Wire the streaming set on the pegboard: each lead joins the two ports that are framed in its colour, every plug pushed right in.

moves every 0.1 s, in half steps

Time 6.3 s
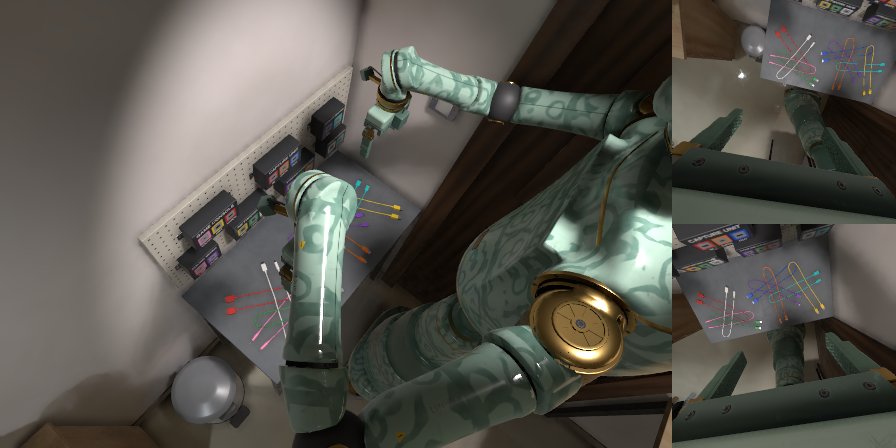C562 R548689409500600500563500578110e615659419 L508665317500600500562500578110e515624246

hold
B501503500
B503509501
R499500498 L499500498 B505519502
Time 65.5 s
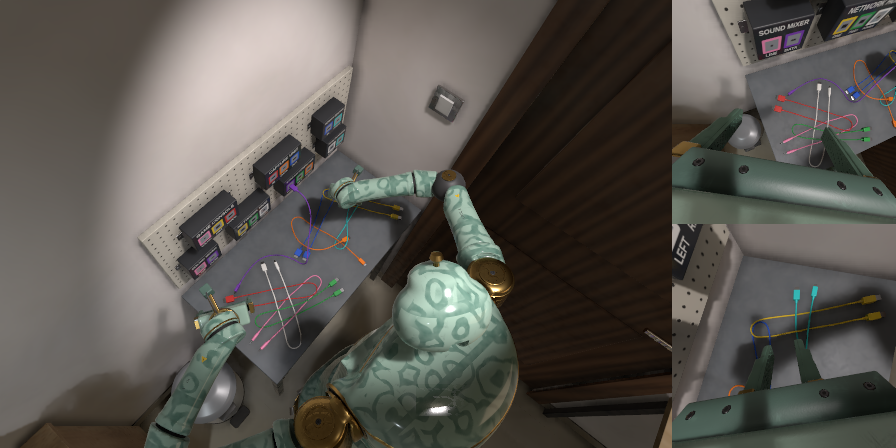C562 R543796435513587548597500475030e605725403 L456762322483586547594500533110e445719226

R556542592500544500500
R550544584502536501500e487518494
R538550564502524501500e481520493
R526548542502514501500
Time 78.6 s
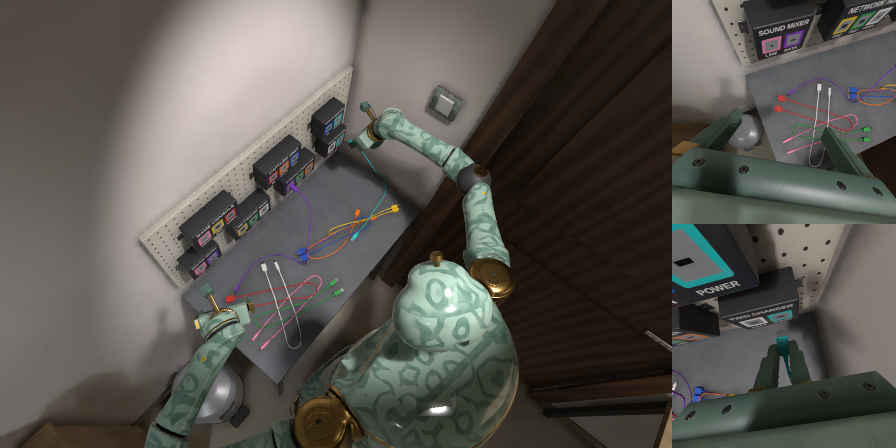C562 R544769469461587531563500578015e620719404 L456762322483586547594500533110e445719226

R494518507
R490536514
R488534515
R486520513
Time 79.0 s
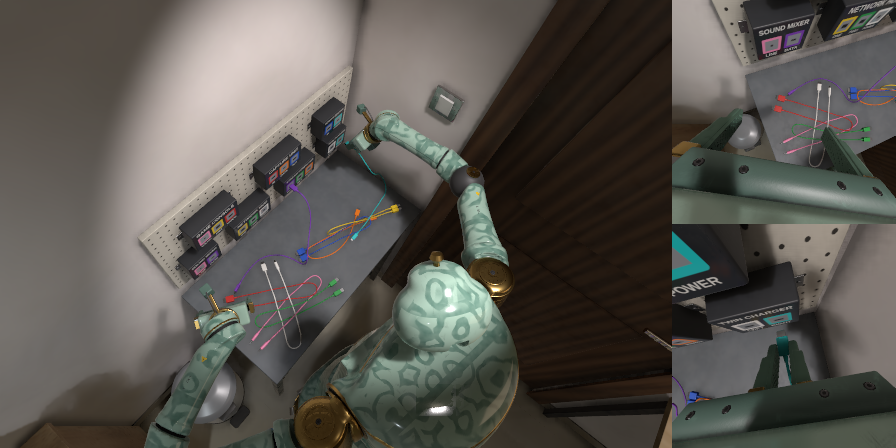C562 R542775471461587531562500578015e616721404 L456762322483586547594500533110e445719226

R487506511502500501500
R487500509
R490498508
R494498507
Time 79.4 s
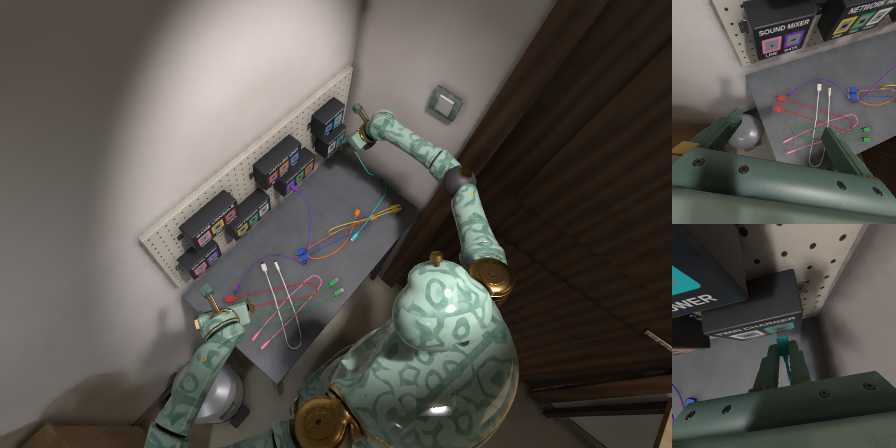C562 R540776474461587531562500578015e611722404 L456762322483586547594500533110e445719226

R495498505
R495500505
R492500506
R490500508
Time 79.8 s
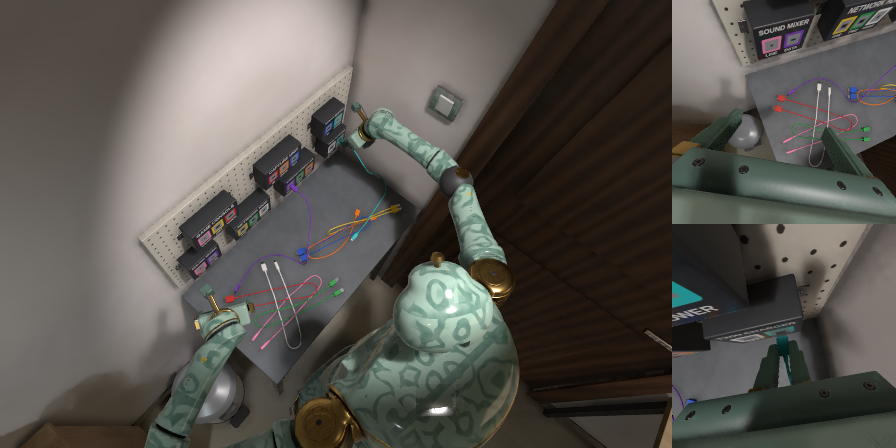C562 R539776474461587531562500578015e609722404 L456762322483586548594500533110e445719226

R489500509
R489500509
R489500509
hold
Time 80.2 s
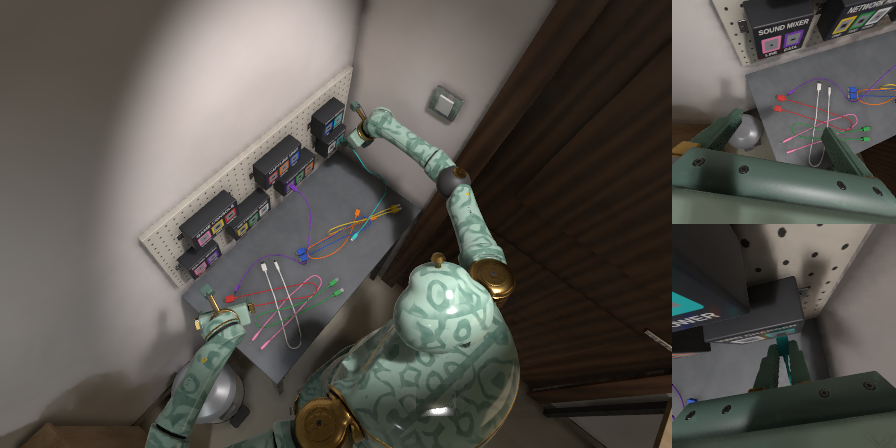C562 R538775474462587530562500578015e606722404 L456762321483586548594500533110e445719226

hold
hold
R487502511
R484502512
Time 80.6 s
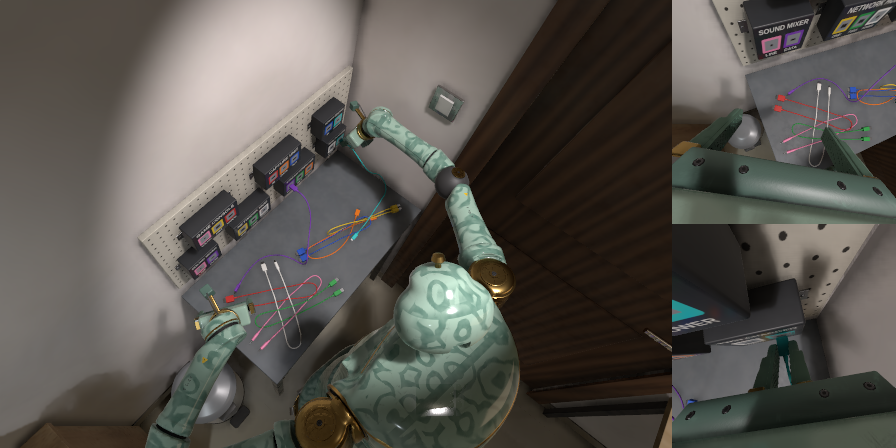C562 R538775475462587531562500578015e606722404 L456761321483586548594500533110e445719226

R482502512
R482502512
R484504514505500505500
R484504514508500510500
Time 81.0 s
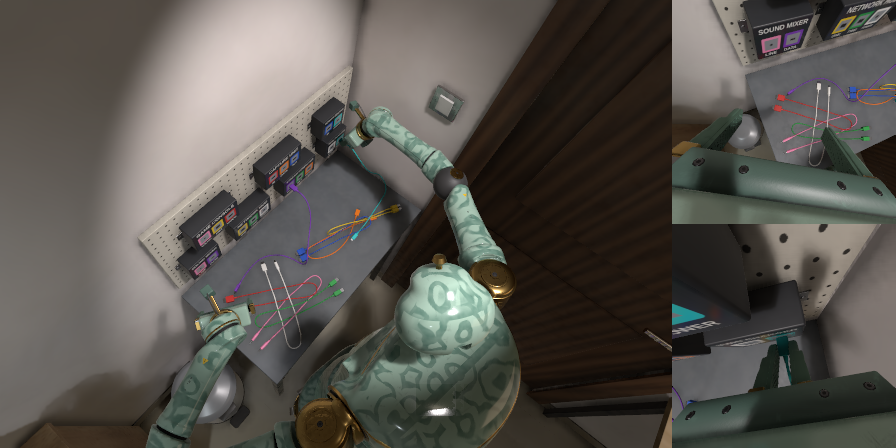C562 R538776475461587531562500578015e604722404 L457761321483586548594500533110e445719227

R484504514504500507500
R484502512501500502500
R482502512502500501500
hold
